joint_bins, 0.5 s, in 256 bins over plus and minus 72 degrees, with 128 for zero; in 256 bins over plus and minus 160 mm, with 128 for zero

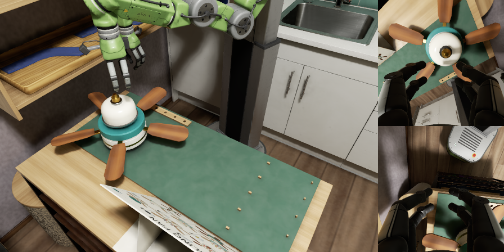R joints -6 -23 80 60 108 162 -3, 463 -156 138, -1 0 -100, -45 89 0, 31, tips 18 -24 146, 18 23 146, -18 23 146, -18 -23 146. L joints -6 41 65 8 119 150 -162, 638 139 286, 1 0 -100, -28 -96 0, 59, tips 19 37 146, 18 -38 146, -18 -38 147, -18 38 146. Torso joints 751. Base. Camera 888 878 786, -41 -59 -69, -81 59 -3

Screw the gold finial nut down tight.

128 128 128 128 128 128 128 63 128 128 128 128 128 128 128 128 128 128 128 128 146 100 156 131 120 138 142 120 128 128 128 128 128 128 128 128 128 128 128 128 128 128 128 128
